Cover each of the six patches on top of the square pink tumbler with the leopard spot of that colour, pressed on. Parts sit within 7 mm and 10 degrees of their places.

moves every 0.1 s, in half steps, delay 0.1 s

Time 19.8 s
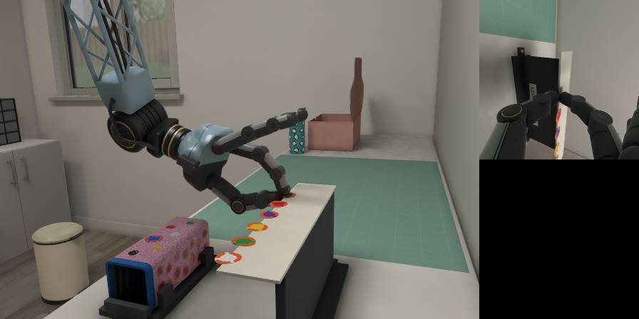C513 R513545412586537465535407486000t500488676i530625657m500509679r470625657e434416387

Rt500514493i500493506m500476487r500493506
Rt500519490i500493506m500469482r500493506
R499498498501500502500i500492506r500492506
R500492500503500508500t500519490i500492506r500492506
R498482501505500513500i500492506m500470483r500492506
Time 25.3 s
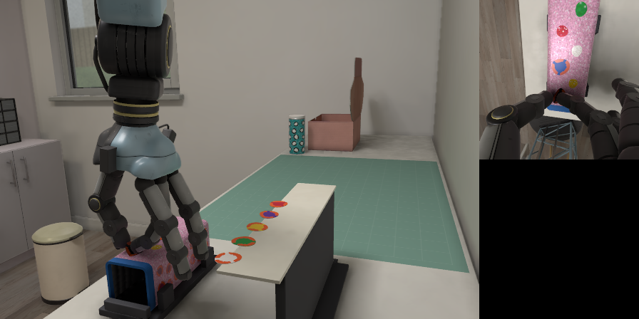C513 R459557392488599505592513463006t500477674i530594677m500506676r470599675e475391325

Rt500494500
Rt500494500
hold
hold
R500498500e498498501
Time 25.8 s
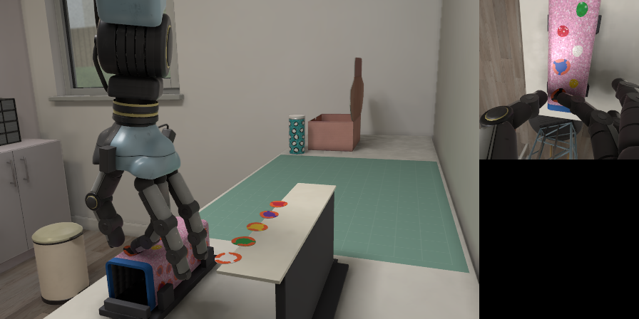C513 R459556392488599505592514463016t500468675i530594677m500507676r470599675e475391325

R498494501e496494499
R489494504m500505502e492494507
R479498508m500504502e490496514
R483504506m500502501e493500515
R492510503m500501500e498504511
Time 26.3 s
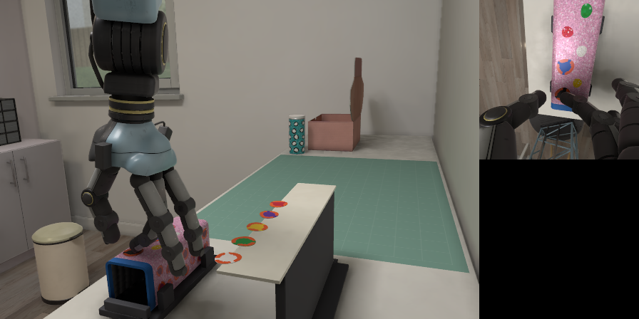C513 R457555393488599505592514463022t500466675i530594677m500512679r470599675e473390326

Re502506506
Rm500501501
R499502498
R501496497
R507498495
